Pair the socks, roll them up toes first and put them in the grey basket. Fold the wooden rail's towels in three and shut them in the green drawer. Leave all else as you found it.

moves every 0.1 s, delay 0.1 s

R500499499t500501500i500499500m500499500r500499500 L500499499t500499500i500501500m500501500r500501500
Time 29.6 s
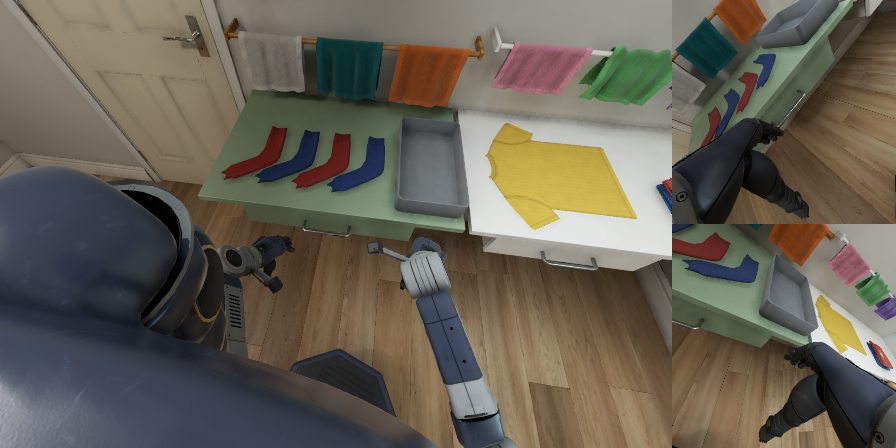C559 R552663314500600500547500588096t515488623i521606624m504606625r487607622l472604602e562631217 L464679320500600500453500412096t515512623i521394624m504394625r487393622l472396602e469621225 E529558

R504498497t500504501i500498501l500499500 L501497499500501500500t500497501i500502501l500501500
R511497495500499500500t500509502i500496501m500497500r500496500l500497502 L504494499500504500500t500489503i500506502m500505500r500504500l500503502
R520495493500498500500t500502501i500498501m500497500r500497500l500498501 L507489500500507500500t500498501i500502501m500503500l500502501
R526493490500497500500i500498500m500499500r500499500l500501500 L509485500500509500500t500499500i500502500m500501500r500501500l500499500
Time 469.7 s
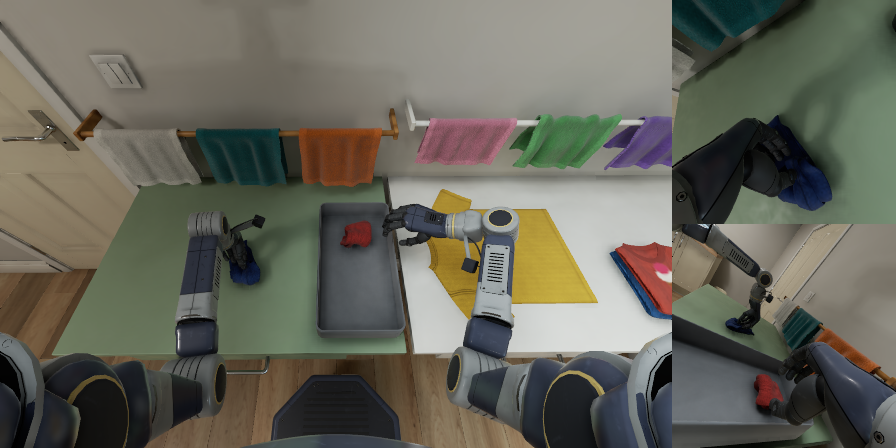C556 R542651340456588517418453532037t515521624i521573625m504573625r487573622l472576609e564630255 L435681336511595471534469411021t515472624i521435625m504435625r487435622l472433609e447631249 E500555

L500499499512500504500
L500499499511500504500t500504500i500497500m500497500r500497500l500497500
L500499500
L500498500499500500500t500503500i500498500m500498500r500498500l500498500
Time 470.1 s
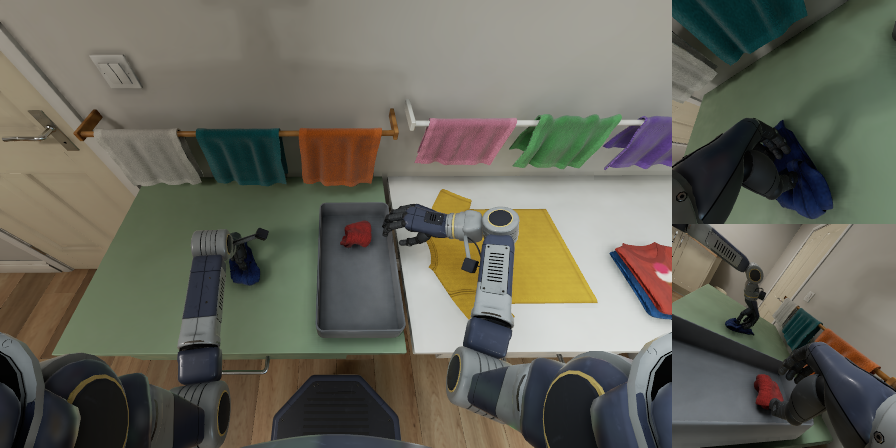C556 R542651340456588517418453532037t515521624i521573625m504573625r487573622l472576609e564630255 L435681337505599486535485408028t515475624i521433625m504432625r487432622l472430609e449632242 E500555

L499498500494500498500
L499496501490500496500t500503500i500498500m500498500r500498500l500498500
L499494501489500496500m500499500
L500493499490500496500m500499500
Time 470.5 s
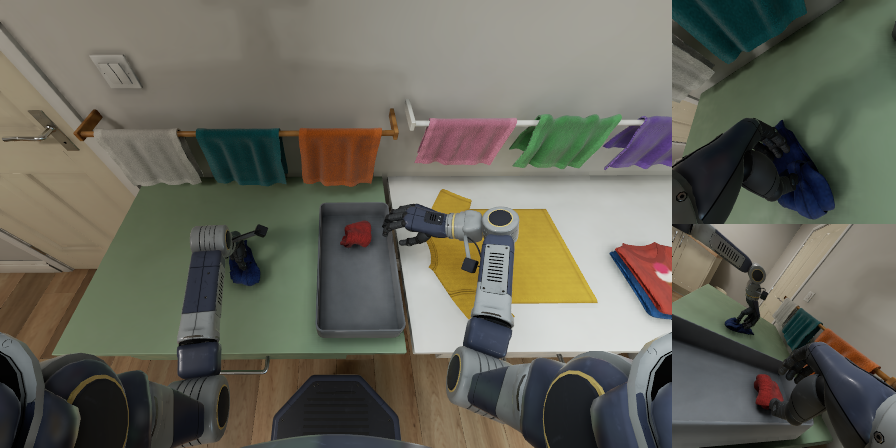C556 R542651340456588517418453532037t515521624i521573625m504573625r487573622l472576609e564630255 L435680337509597477535475410033t515478624i521430625m504430625r487430622l472428609e447631249 E500555

L500493498492500497500t500499500l500499500
L501494499494500498500
L500497499496500499500
L500499499t500499500
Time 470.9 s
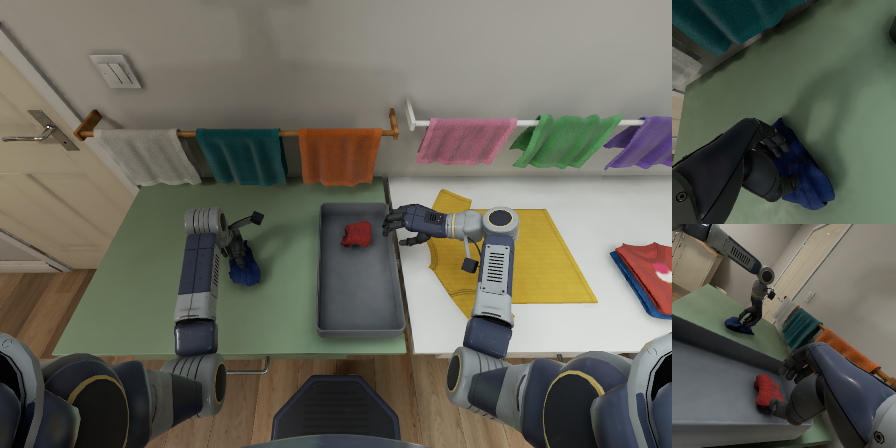C556 R542651340456588517418453532037t515521624i521573625m504573625r487573622l472576609e564630255 L436677336513593466533464413034t515478624i521429625m504429625r487429622l472427609e445630254 E500555

hold
hold
hold
L500497498503500501500t500501500i500498500m500498500r500498500l500499500
L500495496506500502500t500504500i500496500m500496500r500496500l500496500
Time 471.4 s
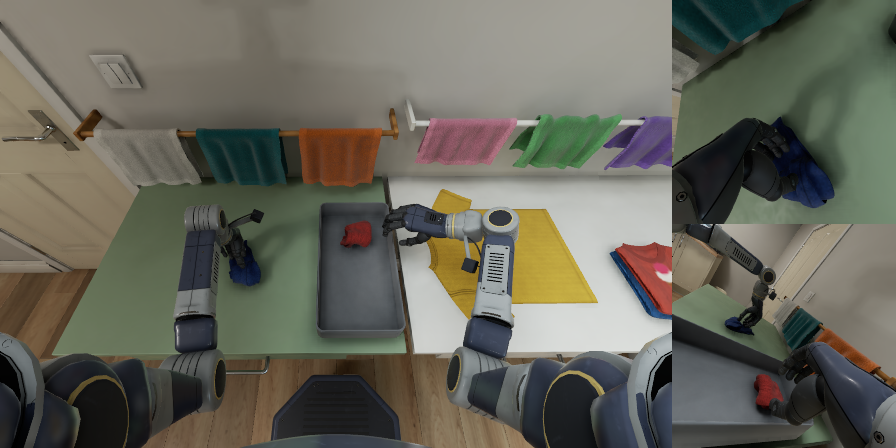C556 R542651340456588517418453532037t515521624i521573625m504573625r487573622l472576609e564630255 L436677336513593465533463413033t515478624i521429625m504429625r487429622l472427609e445630254 E500555

L501492494508501502500
L502491493510501503500t500504500i500496500m500497500r500496500l500496500
L503491491512501504500t500504500i500496500m500497500r500496500l500497500
L503492490512501504500m500496500l500497500
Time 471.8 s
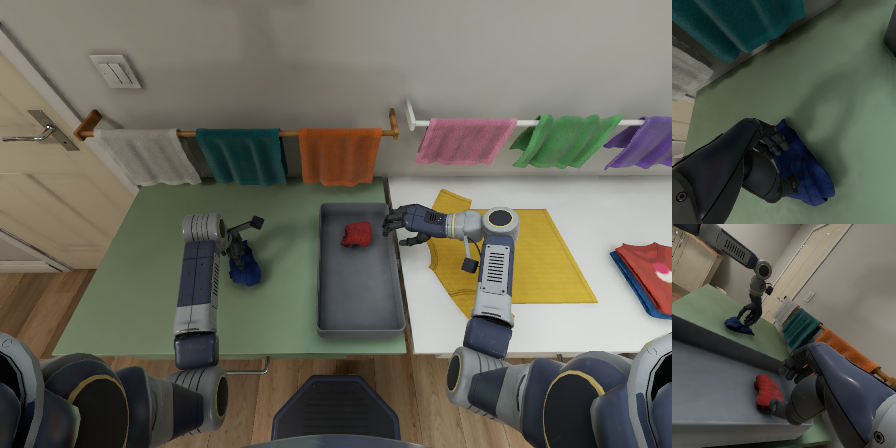C556 R542651340456588517418453532037t515521624i521573625m504573625r487573622l472576609e564630255 L436674335509597476534475409041t515481624i521425625m504425625r487425622l472423609e448632247 E500555

L503494489512501504500t500504500i500496500m500495500r500496500l500496500
L503497488513501504500
L504499486513501504500t500505500i500495500m500495500r500495500l500495500
L504500484513500505500i500497500m500497500
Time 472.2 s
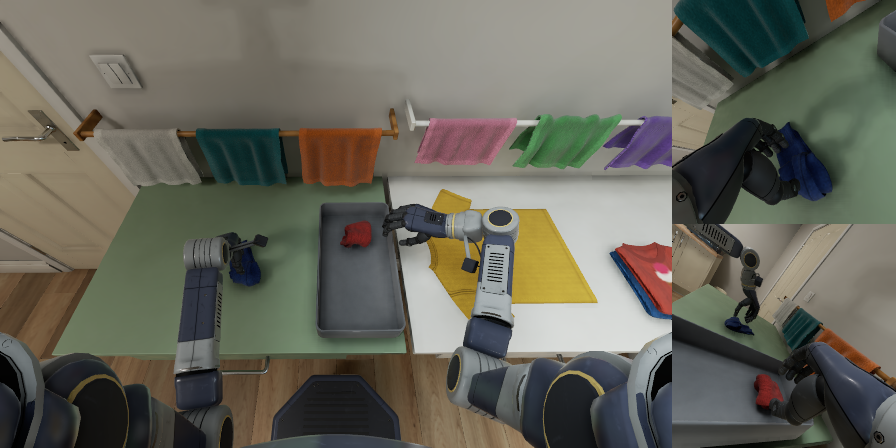C556 R542651340456588517418453532037t515521624i521573625m504573625r487573622l472576609e564630255 L437672331502600498533497406051t515486624i521420625m504420625r487420622l472418610e454632228 E500555

L505501483513500505500t500506500i500495500m500495500r500494500l501495500
L506501483513500504500t500503500i500497500m500497500r500497500l501498500
L505502486513500504500t500505500i500495500m500495500r500495500l500496499e516488468
L503503489514500505500m500497500r500497500e516488474
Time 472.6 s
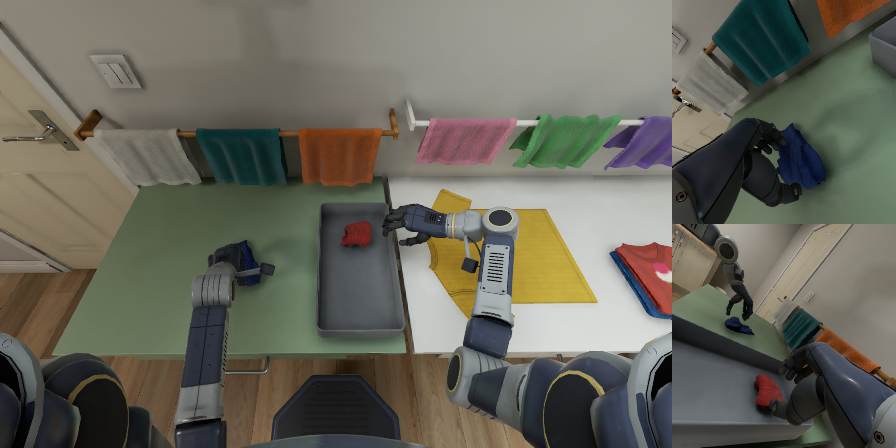C556 R542651340456588517418453532037t515521624i521573625m504573625r487573622l472576609e564630256 L439672325495599515532516407061t515491624i521415625m504415625r487414622l472412610e459629215 E500555

L501506493514499505500t500504500i500497500m500497500r500497500l500497499
L502509495514500504500
L501507497509501503500e508495492
L501502498e494499496
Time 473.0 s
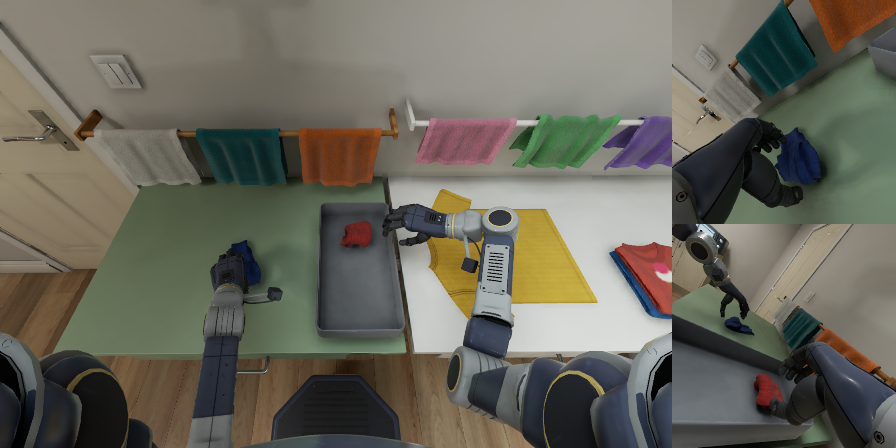C556 R542651340456588517418453532037t515521624i521573625m504573625r487573622l472576609e564630256 L440675323488592536530538413069t514495624i521412625m504411625r487411622l472409608e467623205 E500555

Le487501498
Le485502498
Le484502499
Le483501499
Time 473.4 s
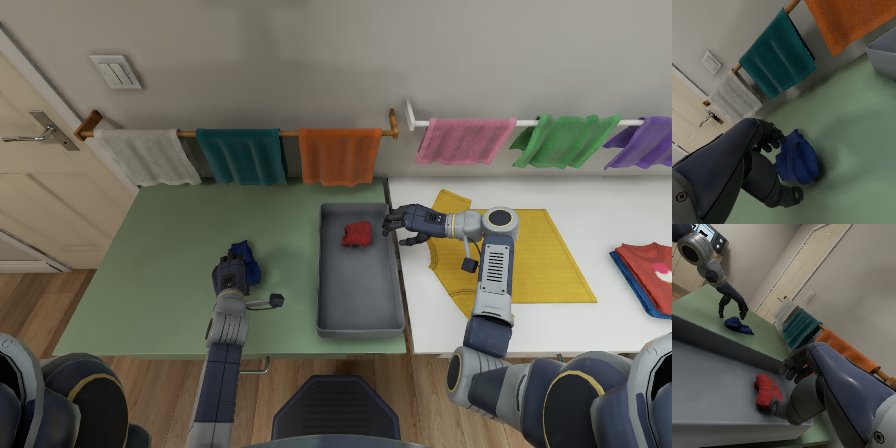C556 R542651340456588517418453532037t515521624i521573625m504573625r487573622l472576609e564630256 L440675323487592538530540413069t514495624i521412625m504411625r487411622l472409608e461624204 E500555

Le483501499
Le483501500
L500500499e483501500
Le482500501
